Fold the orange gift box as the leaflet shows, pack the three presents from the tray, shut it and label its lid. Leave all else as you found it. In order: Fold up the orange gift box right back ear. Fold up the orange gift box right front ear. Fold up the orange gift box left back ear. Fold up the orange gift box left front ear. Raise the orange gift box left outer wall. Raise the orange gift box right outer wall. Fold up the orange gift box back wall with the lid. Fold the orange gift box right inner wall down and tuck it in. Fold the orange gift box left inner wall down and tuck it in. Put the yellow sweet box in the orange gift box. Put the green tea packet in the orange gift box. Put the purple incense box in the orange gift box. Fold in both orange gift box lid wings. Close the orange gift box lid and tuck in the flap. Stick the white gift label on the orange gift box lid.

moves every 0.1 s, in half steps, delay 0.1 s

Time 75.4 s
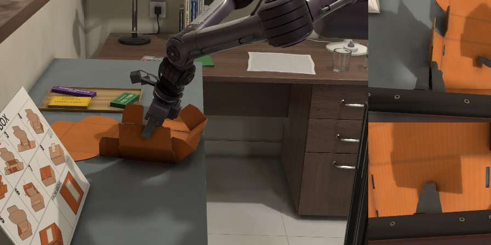C523 R479682650465592482515525596000e542584717 L477656606462590521517485597002e548563539

L513488561483502502500e459504544
L511498560485502503500e459504549
L511504557486502502510
L510512554492502501507
L510518549497502500511
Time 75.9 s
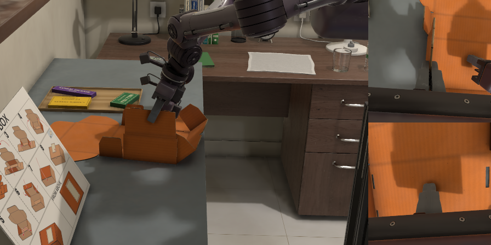C523 R479682650465592482515525596000e542584717 L480654621460591508518500598002e537564552

L507518536
L504514527500500500525
L502508514
hold
hold
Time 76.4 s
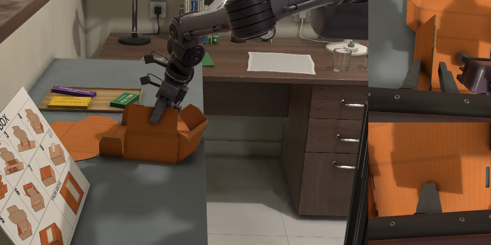C523 R479682650465592481515525596000e542584718 L482656628460591507518501598030e535566557

hold
hold
L498498499
L496486492501500498503
L494472482504500498506
L492458471506500499500
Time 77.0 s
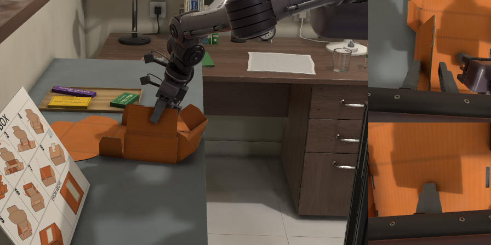C523 R479682650465592481515525596000e542584718 L481654626460591508518499598030e536565554

L492448463506500499505e522470456
L493444461507500498500e524466457
R508534503 L492446465507502498497
R506522505 L494470485503510500500
R505506504e498496496 L494496508499518502492
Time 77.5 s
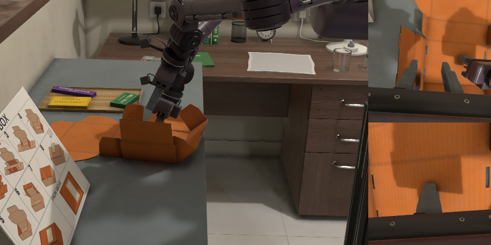C523 R479682650465592482515525596000e542584718 L480640617461591514519494598040e542558544

R505486504501502498500e495486503 L496508525498526503500
R503466505500504500510 L499506533496532505495
R505456509500502503506 L505504535497534508500
R509460515503502502509 L505504535497536508495
R509470520504502501500 L502508532495536506500
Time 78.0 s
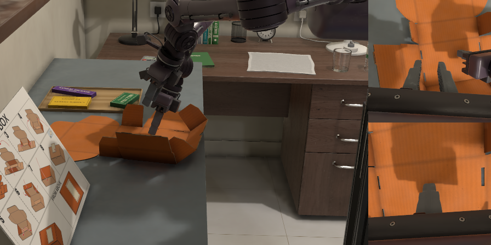C523 R479676652465592483517524596000e541580722 L478642624462590522546497589022e540559546

R507476526506502502513 L498510532495536506495
R511484537508500503500 L499512533496534505500
R516488544508500503510 L499510533498534506495e485498522
R519488553509502505500 L501506534497536508500
R521488557511502506510e505484532 L502506532497536508496
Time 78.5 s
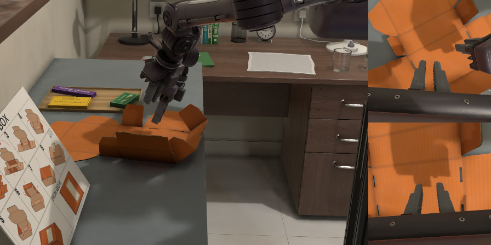C523 R482671661463592490517518597026e543577731 L478644633466589531573504568012e537558550

R521490560512500504500 L504510534495536506500
R519492559512500504509 L501510531495534506500
R519498559509502505500 L501512531496534505500
R519504559506502502508 L502516530496536505493
R519508559e518490535 L505520529497536508500e482500532
